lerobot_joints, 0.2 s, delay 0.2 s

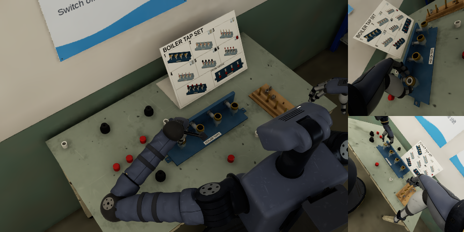R joints 131 110 -72 139 -54 98 -172, 230 -330 1098, 0 0 -100, 82 57 0, 96, tips 15 -12 123, 21 106 124, 4 106 125, -13 107 122, -28 104 102. L joints 51 55 -49 133 61 -78 30, 434 145 913, 0 1 -100, -79 61 0, 33, tips 15 -23 125, 24 -71 125, 6 -71 126, -10 -41 59, -22 -41 52. Torso joints 621. Base. Camera -253 512 2139, 53 -25 -81, -43 -90 0
{"right_j1.pos": 131.2, "right_j2.pos": 109.7, "right_j3.pos": -71.8, "right_j4.pos": 139.4, "right_j5.pos": -53.6, "right_j6.pos": 98.3, "right_j7.pos": -172.5, "right_grip.pos": 100, "right_thumb_x.pos": 14.9, "right_thumb_y.pos": -12.1, "right_thumb_z.pos": 123.0, "right_index_x.pos": 21.1, "right_index_y.pos": 105.7, "right_index_z.pos": 124.2, "right_middle_x.pos": 4.0, "right_middle_y.pos": 106.3, "right_middle_z.pos": 125.3, "right_ring_x.pos": -12.5, "right_ring_y.pos": 106.7, "right_ring_z.pos": 121.6, "right_little_x.pos": -28.1, "right_little_y.pos": 104.4, "right_little_z.pos": 102.2, "left_j1.pos": 51.3, "left_j2.pos": 54.7, "left_j3.pos": -48.7, "left_j4.pos": 133.4, "left_j5.pos": 60.7, "left_j6.pos": -78.2, "left_j7.pos": 29.7, "left_grip.pos": 35, "left_thumb_x.pos": 14.9, "left_thumb_y.pos": -22.6, "left_thumb_z.pos": 124.7, "left_index_x.pos": 24.1, "left_index_y.pos": -70.6, "left_index_z.pos": 125.4, "left_middle_x.pos": 6.0, "left_middle_y.pos": -71.4, "left_middle_z.pos": 125.6, "left_ring_x.pos": -10.1, "left_ring_y.pos": -40.9, "left_ring_z.pos": 59.1, "left_little_x.pos": -22.0, "left_little_y.pos": -40.5, "left_little_z.pos": 52.4, "t1.pos": 621.4, "forward.pos": 0.0, "left.pos": 0.0, "turn_left.pos": 0.0}

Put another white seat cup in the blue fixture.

{"right_j1.pos": 131.2, "right_j2.pos": 109.7, "right_j3.pos": -71.8, "right_j4.pos": 139.4, "right_j5.pos": -53.6, "right_j6.pos": 98.3, "right_j7.pos": -172.5, "right_grip.pos": 100, "right_thumb_x.pos": 14.9, "right_thumb_y.pos": -12.0, "right_thumb_z.pos": 123.1, "right_index_x.pos": 21.1, "right_index_y.pos": 105.6, "right_index_z.pos": 124.3, "right_middle_x.pos": 3.9, "right_middle_y.pos": 106.3, "right_middle_z.pos": 125.3, "right_ring_x.pos": -12.6, "right_ring_y.pos": 106.7, "right_ring_z.pos": 121.6, "right_little_x.pos": -28.2, "right_little_y.pos": 104.3, "right_little_z.pos": 102.2, "left_j1.pos": 52.2, "left_j2.pos": 54.6, "left_j3.pos": -48.3, "left_j4.pos": 133.4, "left_j5.pos": 61.7, "left_j6.pos": -78.9, "left_j7.pos": 29.8, "left_grip.pos": 37, "left_thumb_x.pos": 15.0, "left_thumb_y.pos": -21.2, "left_thumb_z.pos": 124.6, "left_index_x.pos": 24.1, "left_index_y.pos": -71.6, "left_index_z.pos": 125.4, "left_middle_x.pos": 6.0, "left_middle_y.pos": -72.5, "left_middle_z.pos": 125.7, "left_ring_x.pos": -10.1, "left_ring_y.pos": -39.9, "left_ring_z.pos": 65.0, "left_little_x.pos": -21.5, "left_little_y.pos": -39.2, "left_little_z.pos": 58.1, "t1.pos": 621.4, "forward.pos": 0.0, "left.pos": 0.0, "turn_left.pos": 0.0}
